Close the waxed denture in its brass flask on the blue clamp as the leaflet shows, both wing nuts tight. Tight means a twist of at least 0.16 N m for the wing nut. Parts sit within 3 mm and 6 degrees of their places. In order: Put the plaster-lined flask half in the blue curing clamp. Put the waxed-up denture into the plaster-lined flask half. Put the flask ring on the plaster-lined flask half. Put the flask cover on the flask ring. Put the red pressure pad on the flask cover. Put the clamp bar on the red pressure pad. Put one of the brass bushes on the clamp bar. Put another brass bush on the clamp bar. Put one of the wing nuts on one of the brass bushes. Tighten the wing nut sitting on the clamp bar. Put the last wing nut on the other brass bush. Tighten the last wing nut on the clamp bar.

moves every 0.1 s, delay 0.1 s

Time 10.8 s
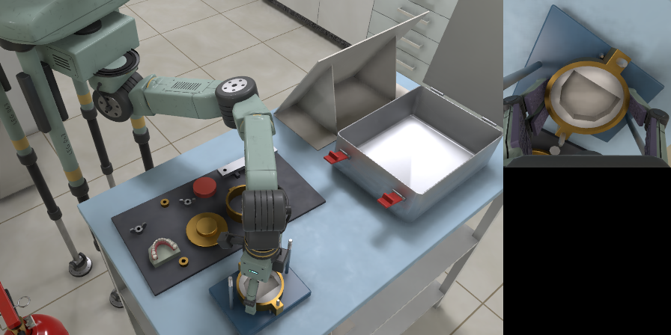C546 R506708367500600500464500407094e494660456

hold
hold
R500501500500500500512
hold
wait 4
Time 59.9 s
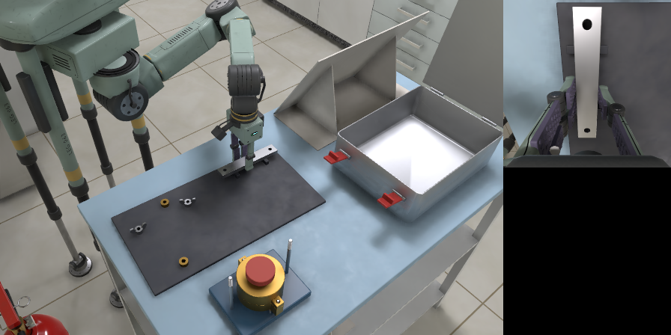C546 R497706457500600501555500417027e483655546

hold
R500489500
R500476499
R500462494
R501453487500500500500
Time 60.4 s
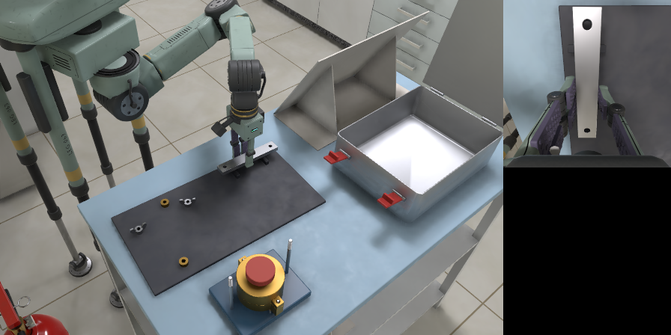C546 R497702457500600500555500417027e483654545

R502453477
R502458468
R503466460500499500500
R504472454e515486453
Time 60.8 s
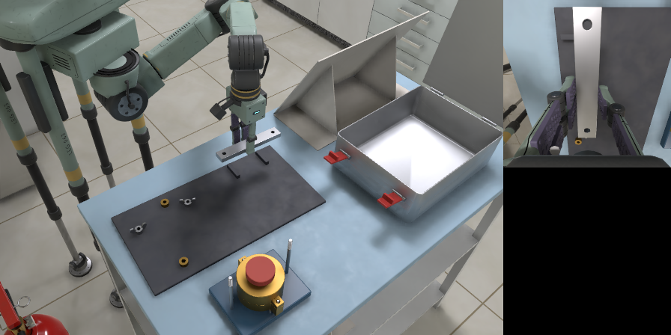C546 R498682448500600501555501417027e485643534

R504479451e518495449
R504484448e513494448
R504488448500499499500e507492448
R504490446e504493447
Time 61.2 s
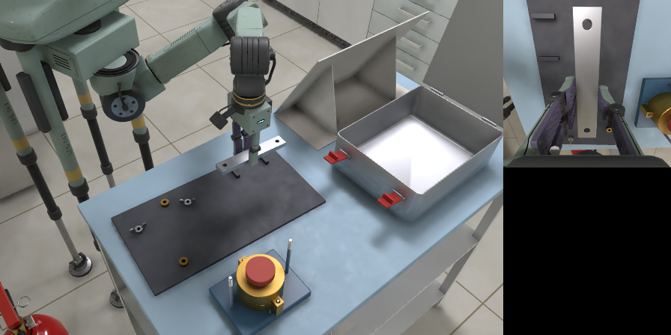C546 R499673426499600501556501417027e492639512

R504494446e501495448
R504496446499499499500
R504497447
R504498446
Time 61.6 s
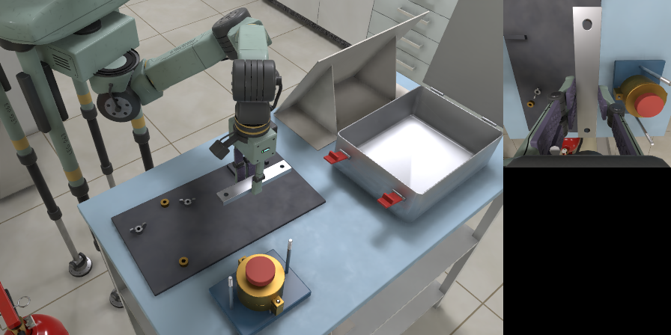C546 R501670403499600501557502418027e492637488

R505500446
R505501446499499499500
R504503453
R503506460
